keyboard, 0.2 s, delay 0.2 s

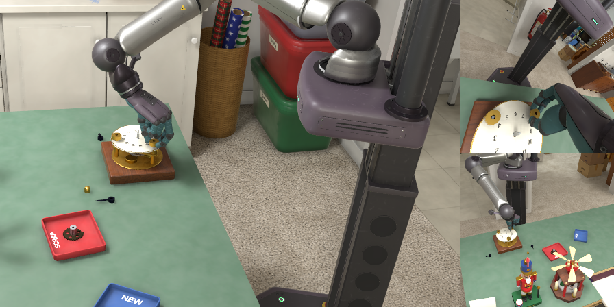R -93 879 1411, 0 100 1, 97 1 -24, 13, tips 16 33 125, 24 60 125, 5 62 125, -10 43 56, -22 41 51. Base. Camera 977, 6 54 84, 99 -11 0

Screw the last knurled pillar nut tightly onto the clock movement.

> s1 e24 x13
